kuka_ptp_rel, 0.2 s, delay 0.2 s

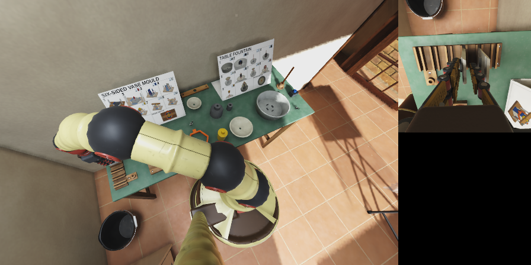R joints -61 33 27 71 0 48 -38, 357 600 103, 0 0 -100, 99 16 0, 21. Torso joints 255. Camera 33 184 903, 40 -11 -91, -26 -97 1

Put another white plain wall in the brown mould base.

PTP_REL {A1 0.00, A2 -0.05, A3 0.01, A4 0.05, A5 0.00, A6 -0.02, A7 0.00}
GRIP(0.3)
